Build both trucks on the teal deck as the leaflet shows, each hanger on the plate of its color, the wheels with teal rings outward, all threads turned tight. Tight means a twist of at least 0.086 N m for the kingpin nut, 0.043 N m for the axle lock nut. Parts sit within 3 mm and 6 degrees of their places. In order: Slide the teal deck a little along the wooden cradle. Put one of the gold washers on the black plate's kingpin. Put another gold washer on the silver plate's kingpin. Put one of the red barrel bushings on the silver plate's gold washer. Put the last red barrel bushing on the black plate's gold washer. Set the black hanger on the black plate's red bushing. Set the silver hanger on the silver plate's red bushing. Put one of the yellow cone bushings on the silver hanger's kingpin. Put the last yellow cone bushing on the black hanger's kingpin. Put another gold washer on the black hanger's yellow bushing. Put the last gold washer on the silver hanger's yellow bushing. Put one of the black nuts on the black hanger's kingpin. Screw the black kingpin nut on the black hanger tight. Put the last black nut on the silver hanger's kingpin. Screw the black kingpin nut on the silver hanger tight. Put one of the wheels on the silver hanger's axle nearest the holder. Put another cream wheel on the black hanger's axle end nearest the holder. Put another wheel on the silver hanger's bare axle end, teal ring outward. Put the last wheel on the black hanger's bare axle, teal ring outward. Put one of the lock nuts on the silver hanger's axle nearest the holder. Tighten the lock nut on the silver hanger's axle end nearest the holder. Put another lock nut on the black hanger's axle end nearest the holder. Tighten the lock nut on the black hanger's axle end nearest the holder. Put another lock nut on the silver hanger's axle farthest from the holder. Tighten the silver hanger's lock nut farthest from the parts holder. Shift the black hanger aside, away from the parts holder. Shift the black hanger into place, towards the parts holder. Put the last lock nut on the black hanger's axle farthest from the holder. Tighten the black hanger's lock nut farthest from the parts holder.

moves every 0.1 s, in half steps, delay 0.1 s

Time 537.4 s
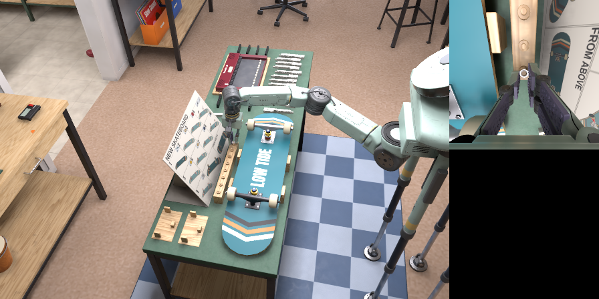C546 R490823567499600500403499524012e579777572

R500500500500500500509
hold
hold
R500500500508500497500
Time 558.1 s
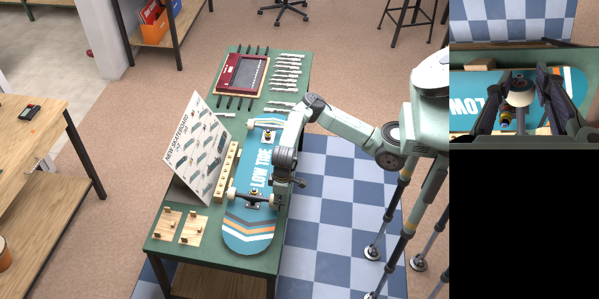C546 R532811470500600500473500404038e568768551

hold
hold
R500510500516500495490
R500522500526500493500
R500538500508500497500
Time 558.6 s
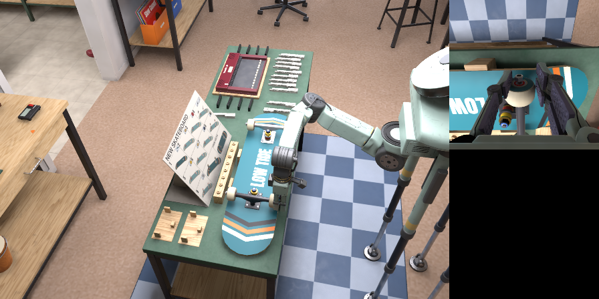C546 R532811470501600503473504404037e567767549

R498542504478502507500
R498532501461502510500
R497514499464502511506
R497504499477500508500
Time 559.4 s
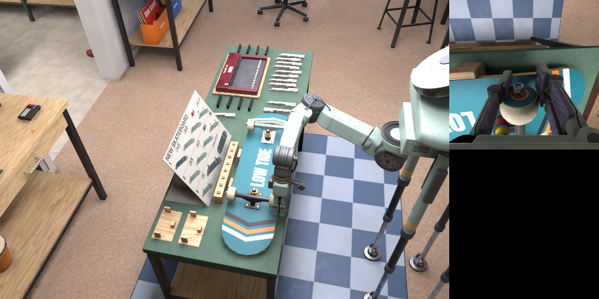C546 R532817470497599490474490404038e569774557

R503502501534500490500
R499534503510500496500
R498544504480500506500
R498532501463500512500
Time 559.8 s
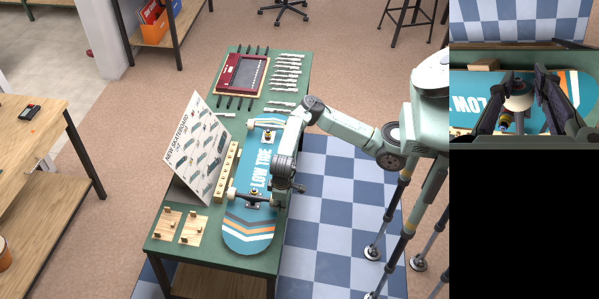C546 R532815470503599510474510404031e566767546

R497518499461502510506
R497506499475502506500
R498500501494502502500
R501472502514500496500
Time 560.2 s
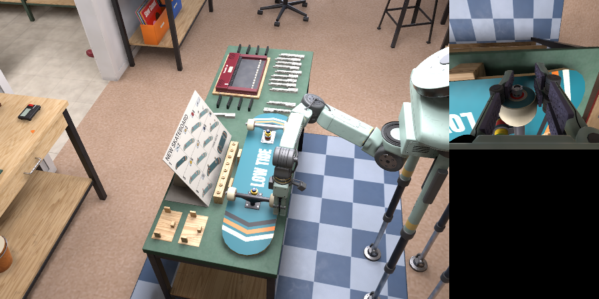C546 R532819470497599487474487404036e570776559

R504444502526500493500
R504452502520500494500
R503480501511500498500
hold
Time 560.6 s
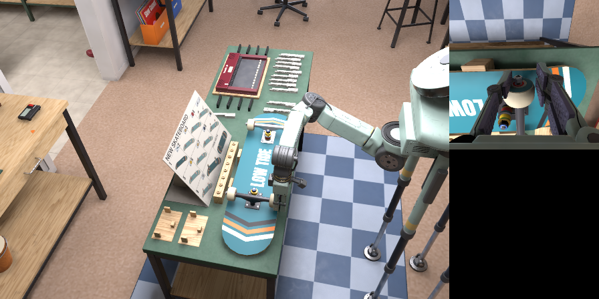C546 R533811470500600499474499404038e569768552

hold
R500512500514500496490
R498524501526498493500
R499536498508498497500
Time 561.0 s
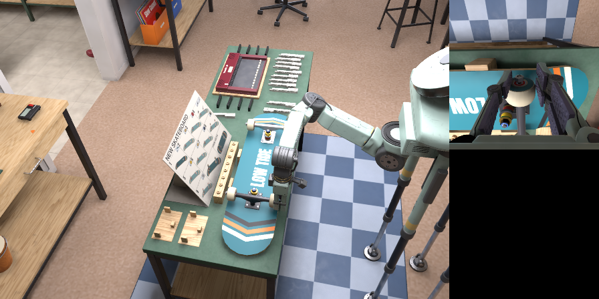C546 R533811471501600504473504404038e568767550

R498542501480500506500
R500530500461500510500
R499514498461502510507
R499504498475502506500
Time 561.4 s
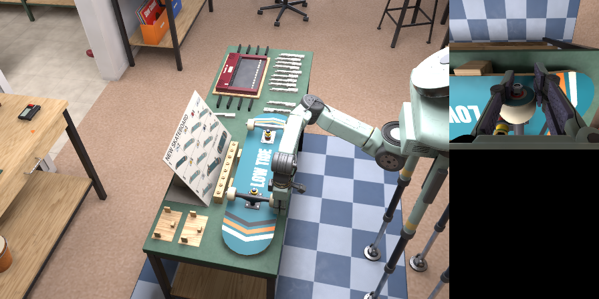C546 R532818470499600497475497403031e568772554

R498496501492500503500
R501470502514500496500
R502448503530500491490
R503462501539500490500
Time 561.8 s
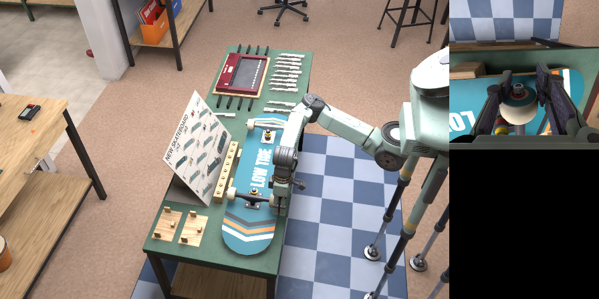C546 R532817470497599490474490404038e570774558

R502500499535500492500
R499534503511500498500
R500546504480502506500
R498536501461502510500
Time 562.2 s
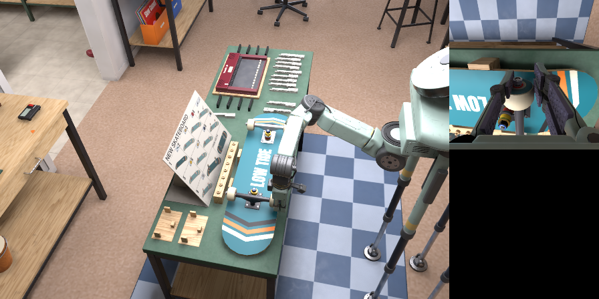C546 R532814470502599510475510404032e566767546

R497514499463502509507
R499502498474500507500
R500500500492500503500
R501472502514500496500
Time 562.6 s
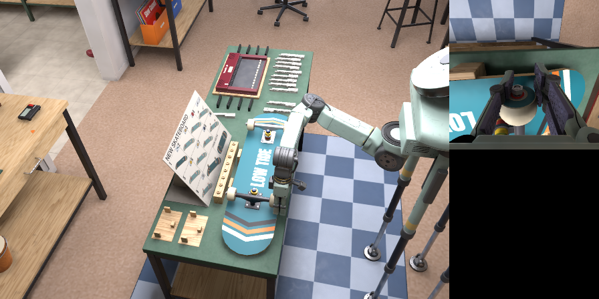C546 R532819470496599487475486404035e570775559

R502446503530500491490
R503464501539500490500
R500504500534502490500
R499534503508502497500
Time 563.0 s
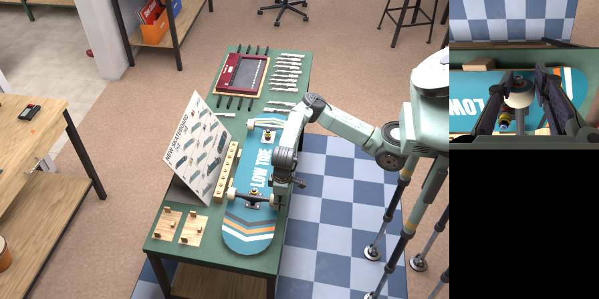C546 R532812470501600504475504403033e568767550

R499544503480500506500
R498532501464500511500
R498516497461502510510
R499504498475502506507
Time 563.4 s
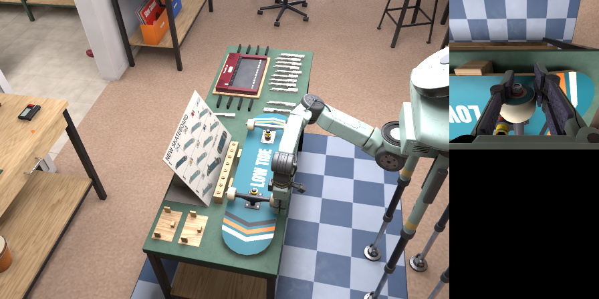C546 R532818470499600497475497403031e568772554

R500496500
R501470502514500496500
R502448503531500492490
R503464501539500490500
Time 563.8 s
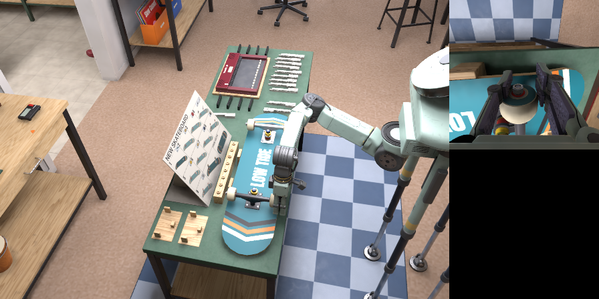C546 R532817471497599490474490404038e570773558

R502502499534500490500
R499532503510502496500
R499546503480502506500
R498534501463500512500
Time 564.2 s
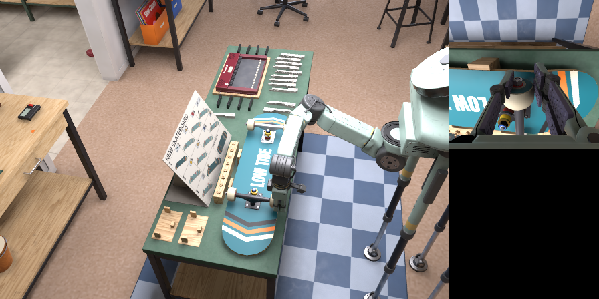C546 R532814470503599510475510404031e566767547

R499516498461500510506
R499504498475502506500
R500498500491502501500
R501472502514500496500
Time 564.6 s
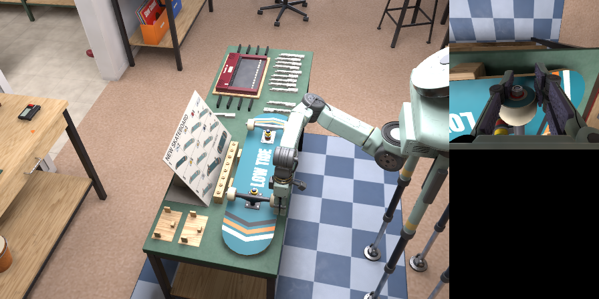C546 R532819470496599487475486404036e570775560

R502448503531500492490
R503464501539500490500
R500500500534500490500
R498534501510500496500
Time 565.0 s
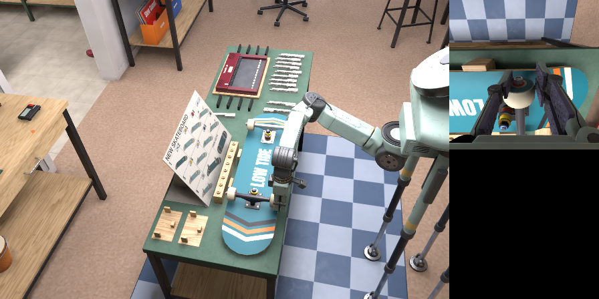C546 R533812471501600503474503403035e568767550

R499544503480502506500
R498532501464502511500
R499514498461500510507
R499504498475500506500
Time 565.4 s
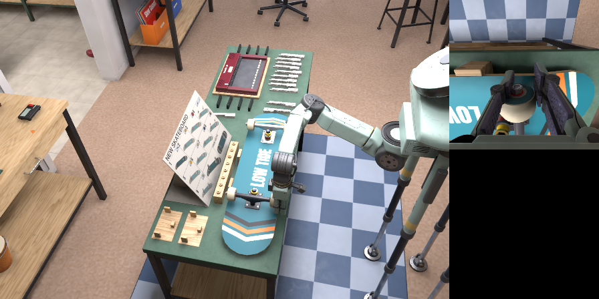C546 R532818470499600497474497403031e568771554

R498498501492502503500
R501472502514502496500
R502448503531500492490
R503464501537500491500
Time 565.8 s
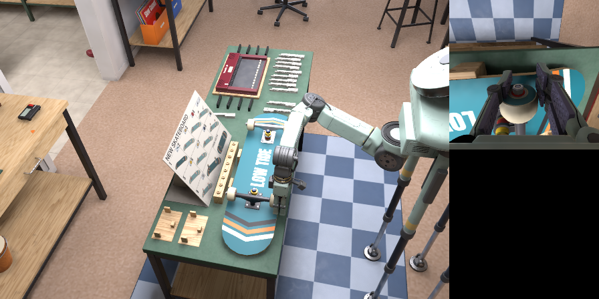C546 R532817471497600490474490404038e570773558

R502502499534500490500
R498534501508500497500
R499544503480500506500
R498530501461502510500
